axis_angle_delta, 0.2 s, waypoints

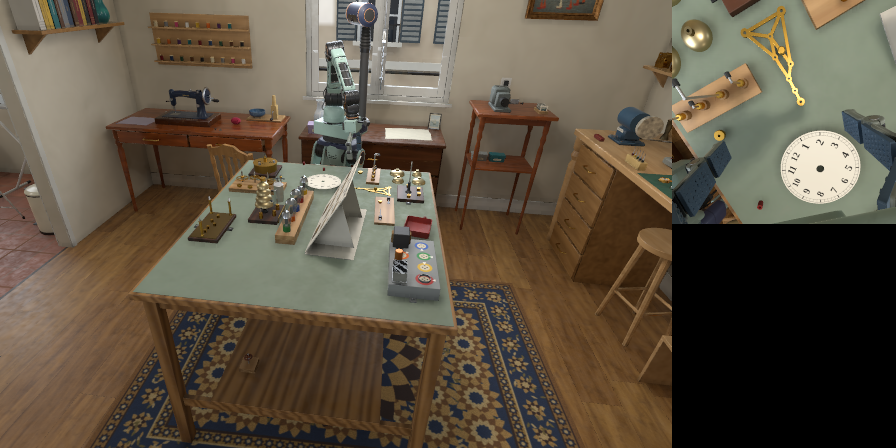R 443 362 170, 0 11 -99, 99 16 1, 138. Base. Camera 2199 1240 890, -76 -42 -50, -50 87 2

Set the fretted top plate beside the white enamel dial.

position: 0.8 5.0 -2.1; rotation: 0.96 0.13 -0.24 4.2
